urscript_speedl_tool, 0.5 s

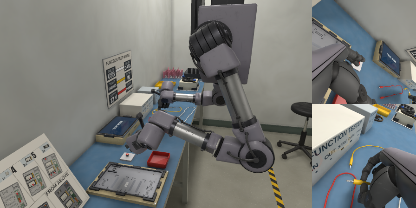R 3 580 1399, -30 95 -3, 18 8 98, 0, tips 15 36 108, 21 54 110, 5 45 63, -12 43 56, -28 40 51. L -77 455 848, 23 23 95, 82 -57 -6, 96, tips 15 12 123, 26 -105 124, 5 -106 125, -16 -106 122, -40 -102 103. Base. Camera 1440, -1 35 94, 100 3 0

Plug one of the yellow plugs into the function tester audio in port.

speedl(in_tool([-0.002, -0.036, -0.001, -0.16, 0.05, 0.51]), a=5) # right
rq_move(255) # right
set_thumb([0.001, -0.008, 0.004]) # right
set_index([0.002, 0.006, 0.004]) # right
set_middle([0.000, 0.000, 0.000]) # right
set_ring([0.000, 0.000, 0.000]) # right
set_little([0.000, 0.000, 0.000]) # right
speedl(in_tool([0.000, 0.000, 0.000, 0.00, 0.00, 0.00]), a=5) # left
rq_move(0) # left
set_thumb([0.000, 0.000, 0.000]) # left
set_index([0.000, 0.000, 0.000]) # left
set_middle([0.000, 0.000, 0.000]) # left
set_ring([0.000, 0.000, 0.000]) # left
set_little([0.000, 0.000, 0.000]) # left
set_base([0.000, 0.000, 0.000])
